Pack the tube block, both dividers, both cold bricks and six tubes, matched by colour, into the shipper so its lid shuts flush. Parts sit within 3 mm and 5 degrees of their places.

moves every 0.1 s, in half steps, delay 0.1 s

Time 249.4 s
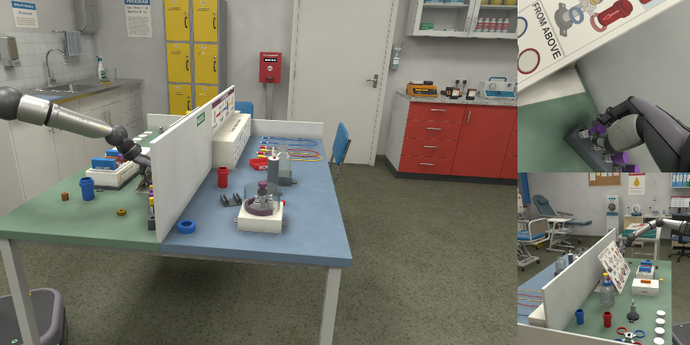C520 R413615547500600500596500526008t512527604i521546606m505549605r492534552e331543506

R494442501t503513496i498491496m500494497r500500498e487486483
R487440503500498500500
R478440506r500500498
R473438511500496500500t503514496i497492497m500494497r500501498
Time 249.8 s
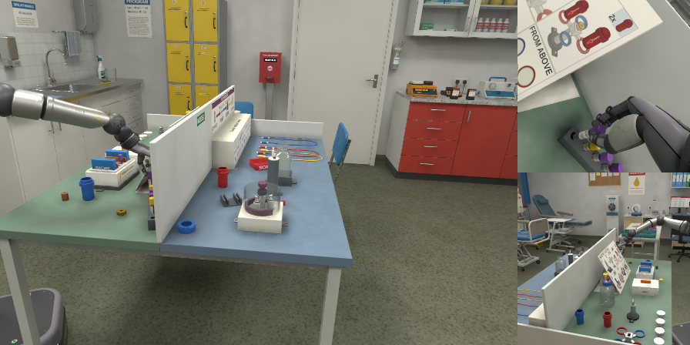C520 R412605547500600500596500527007t512527604i521545606m505548605r492534550e329540504

R468438514500494500500
R466442517500492500500t503515496m500493497
R463446521500492500500i497491497r500501499
R462450525500492502500t502515495
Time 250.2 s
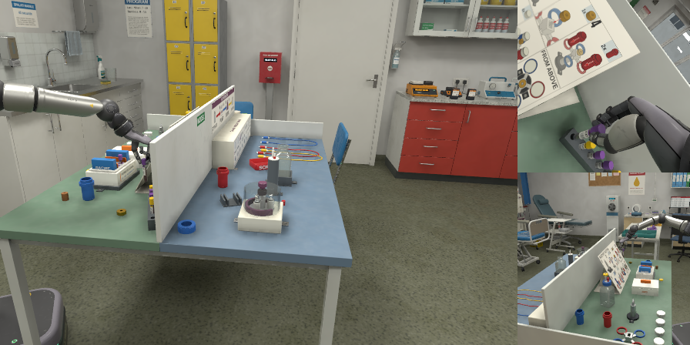C520 R406594550500600500595500531008t512527605i521546606m505549605r492535548e325535499

R461454528500490502500i497490496
R460458534500490502500t502515495m500492496
R459462538500490500500t503516495
R458466542500490500500
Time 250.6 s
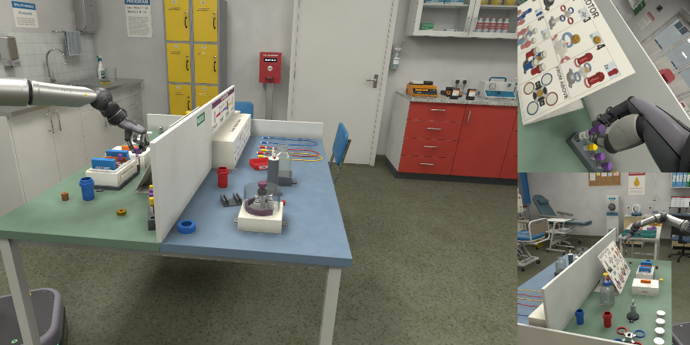C520 R400587555499600500593501536007t512527604i520545606m505549605r492536547e323533497

R455470546500488500500t503517494e497494497
R452476551500488502500
R451480555500488502500i497490496
R450486559500486502500
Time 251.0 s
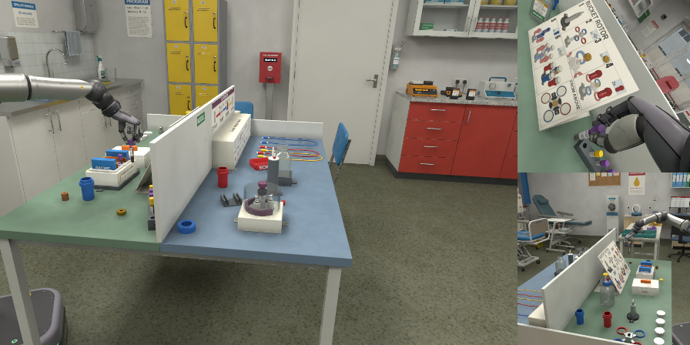C520 R393582563499600500591501542007t512527604i520545606m505549605r492536547e322531497

R450488563500486500500
R447494566500486500500
R444498570500484500500
R444502572500484502500e513490525
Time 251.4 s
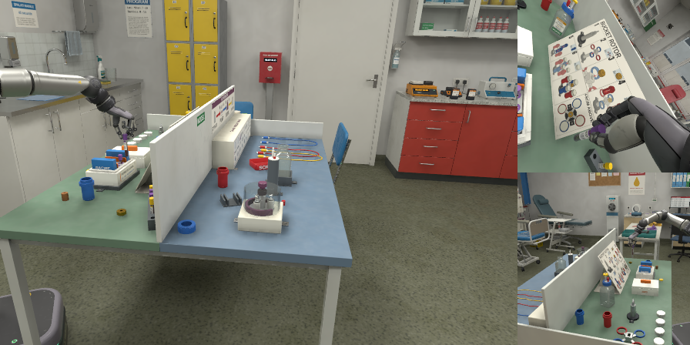C520 R384581573499600500587501549008t512527604i520546606m505549605r492536547e323528499

R446506572500484502500
R449512567500486502500
R452516563500488500500
R455520556500490500500
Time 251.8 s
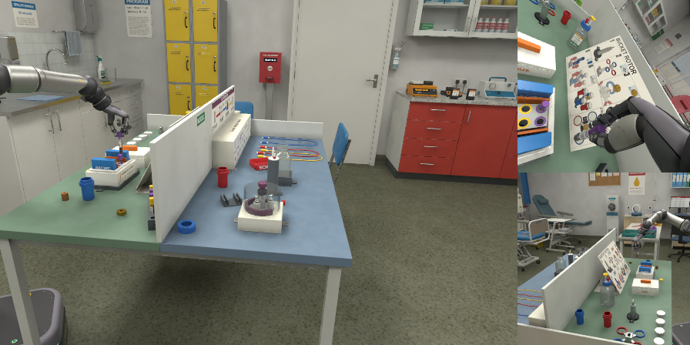C520 R375582585498600499582502557008t512527604i520546606m505549605r492536547e325526504

R460524551500492500500
R466528542500492500500
R472532537
R477538530502494500500
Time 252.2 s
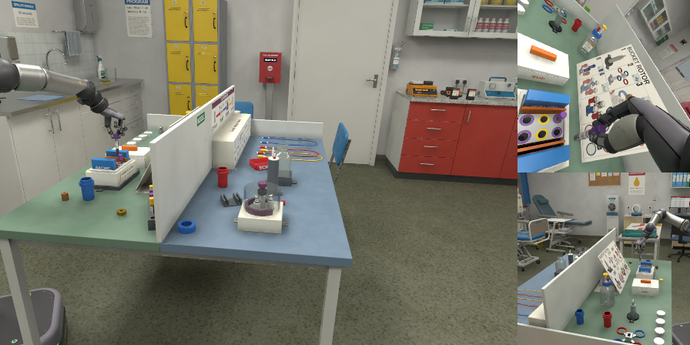C520 R368588594498600499579502562008t512527604i520546606m505549605r492536547e328524511

R481542522e514516519
R486544515500496500500e514520513
R492540510
R494528507i498490496m499491495
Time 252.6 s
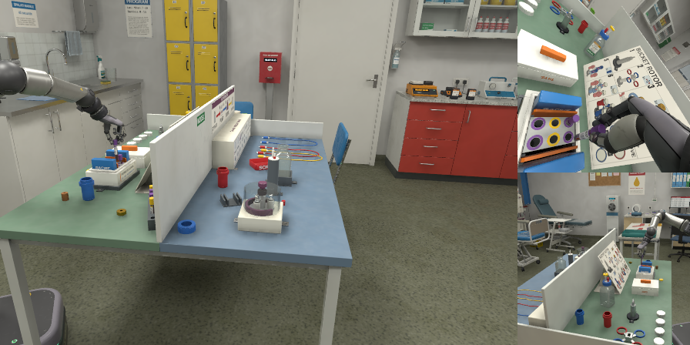C520 R366595597498600499577502563008t512527604i520546606m505549605r492536547e330527514

hold
hold
hold
hold
R498500502502500500500
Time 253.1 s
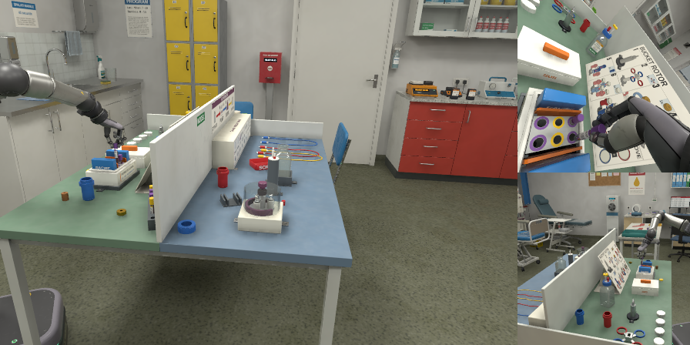C520 R366597598498600499577502563007t512527604i520545606m504548605r492536547e330528514

R498502502504500501500
R496506501506500501500
R496508501506500501500
R496510501
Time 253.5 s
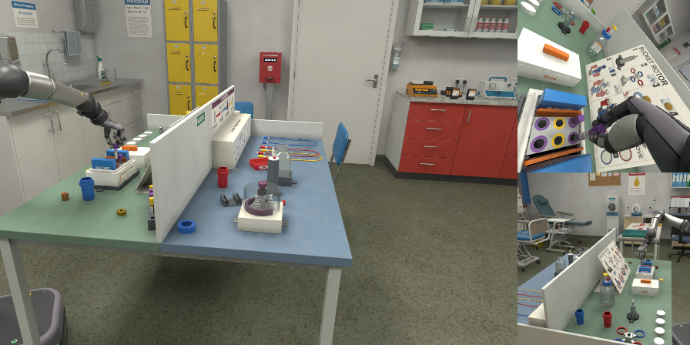C520 R365598598497600502577501563007t512527604i520545606m504548605r492536547e330529513

R498510502
R498512502502500500500
R498512502
R500512502
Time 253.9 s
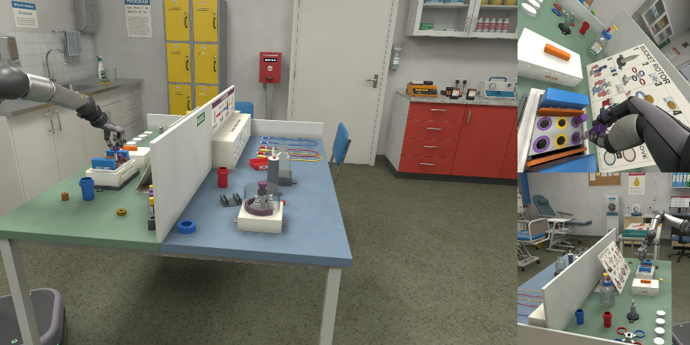C520 R365600598497600503577500563007t512527604i520545606m504548605r492536547e331530513

R500512502
R498512502
R498514502
R498514502
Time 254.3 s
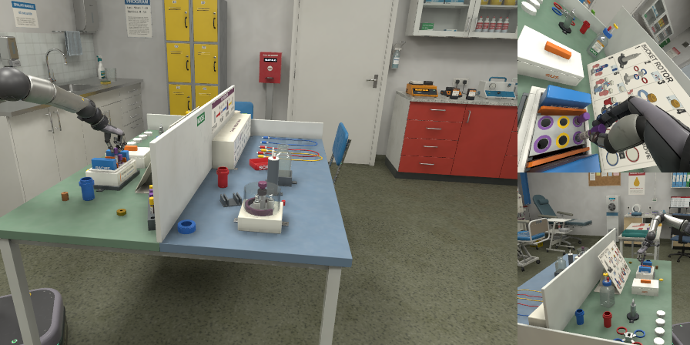C520 R365603598497600503577500564007t512527604i520545606m504548605r492536547e331531514

R498514502
R498512502
R498512502
R498512502
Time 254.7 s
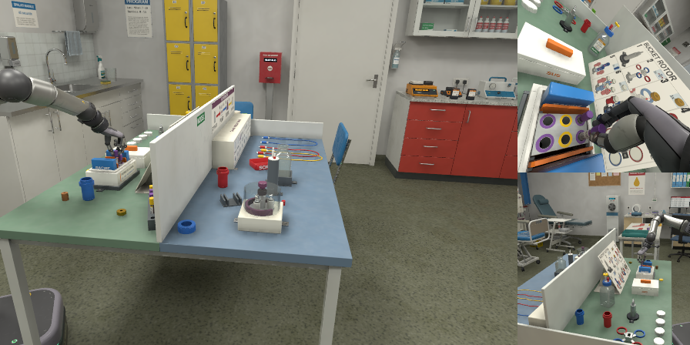C520 R365605598497600503577500563007t512527604i520545606m504548605r492536547e332532514

R498512502
R498512502
R498514500
R498514500
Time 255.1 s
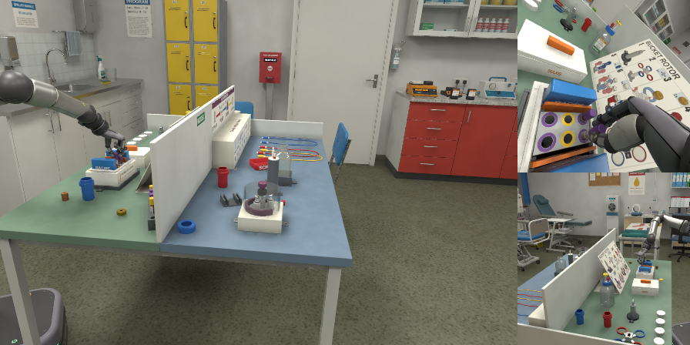C520 R365608598497600503577500564007t512527604i520545606m504548605r492536547e332533515

R498514502
R498512502
R500510502
R500510502
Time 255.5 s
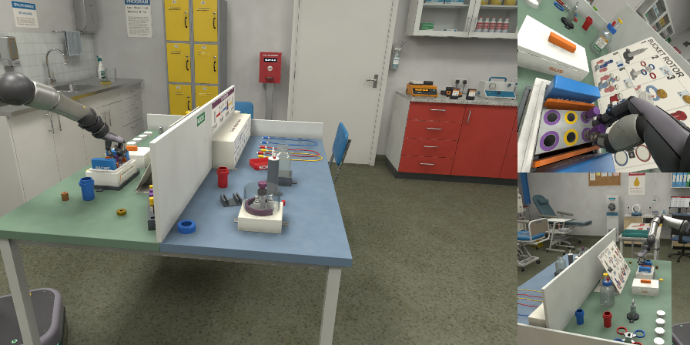C520 R365610598497600503577500564007t512527604i520545606m504548605r492536547e333534515

R498508502t502517494
R498508502
R498506502
hold
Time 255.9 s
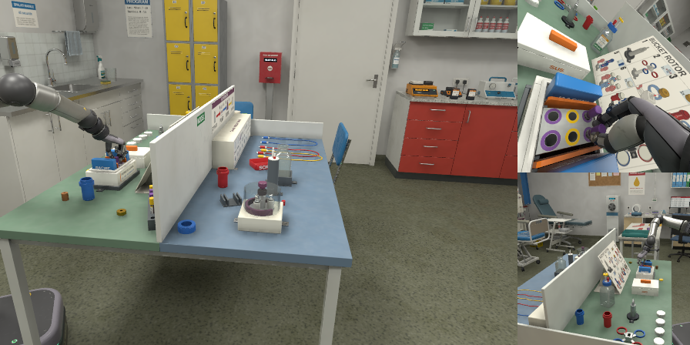C520 R365611598497600503577500564007t512527604i520545606m504548605r492536547e333535516

R500498500
R500498500
hold
hold
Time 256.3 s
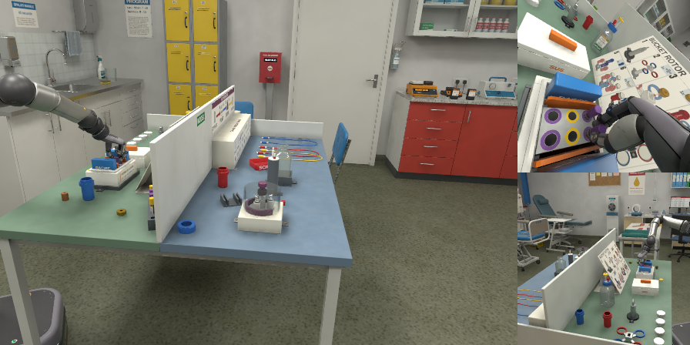C520 R365611598497600503577500563007t512527604i520545606m504548605r492536547e333535515

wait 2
R498498502t501509497i499495498m500495498
Rt501500500i500499500m500499500
R498496502t500499500i500502500m500502500
Rt500498500i500503500m500503500
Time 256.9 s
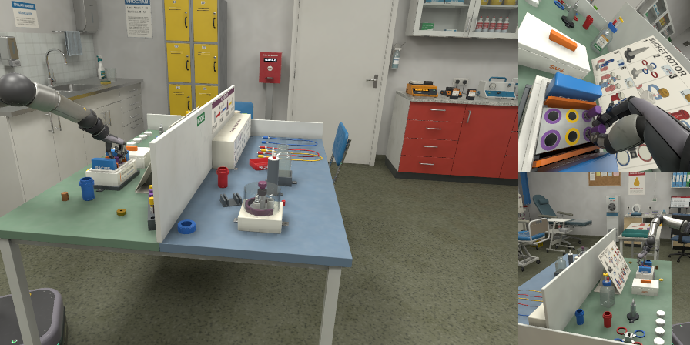C520 R365611598497600503577500563009t512526605i521546606m504549605r492536547e333534515

Rt500497500i500505500m500504500
R500494502t500493500i499511499m500508500r500499502
R498484502t501494500i499511499r500499504
R498472502t501498500m501505500r500499504
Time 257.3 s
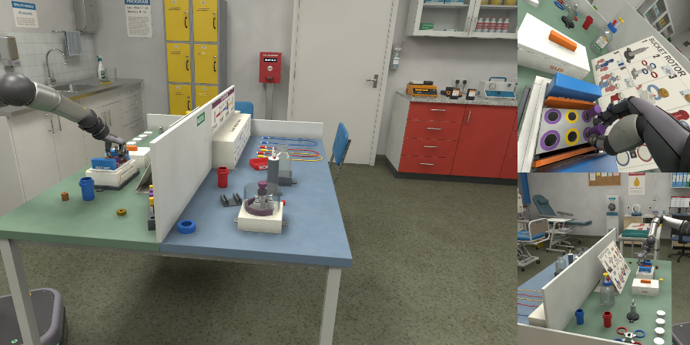C520 R365611598497600503577500563017t511523605i520551606m504553605r492535547e333534515

R498460502i500503500r500499505
R498454502r500499505
R498466502
hold
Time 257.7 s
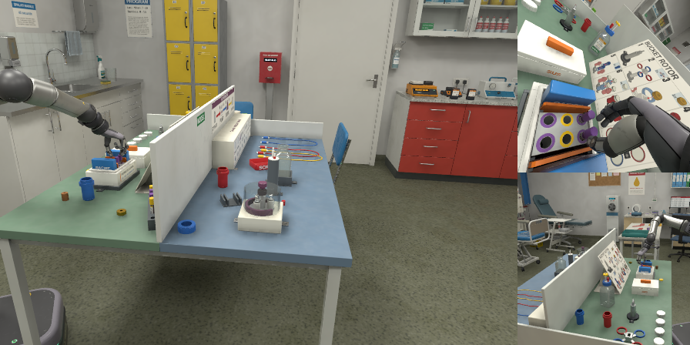C520 R365604598497600503577500563025t512520605i520558605m505558605r492534554e331531514

hold
hold
hold
hold
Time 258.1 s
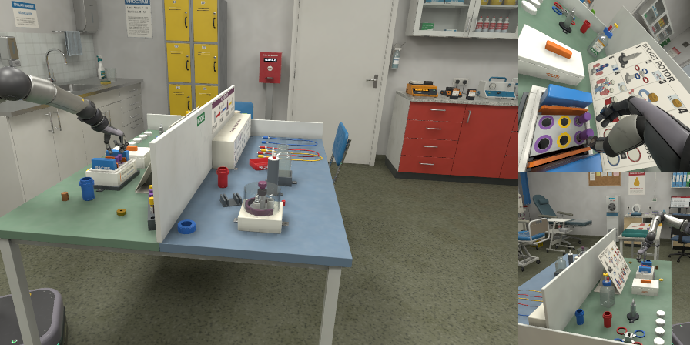C520 R365603598497600503577500563025t512521605i520558605m505558605r492534555e331530514

R501488494t500492500i500507500m500507500
R507478485498502498500
R517472471498506498500
R525476458500508500500m500503500
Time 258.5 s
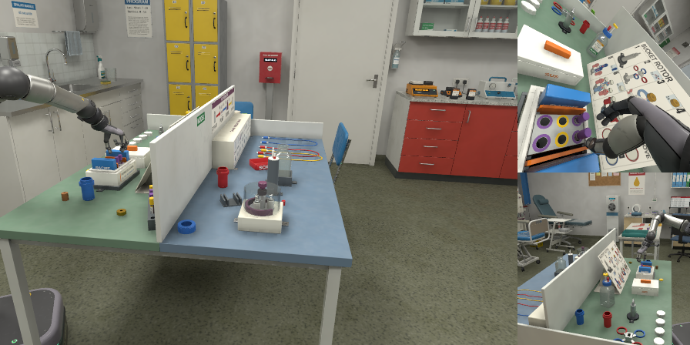C520 R366601596498600503578500563037t512515605i520564606m505564605r492534555e330529512

R537480442500510500500i500501500
R544486430498512500500
R550490419498514500500e478516450
R555492414498516500500e478520450
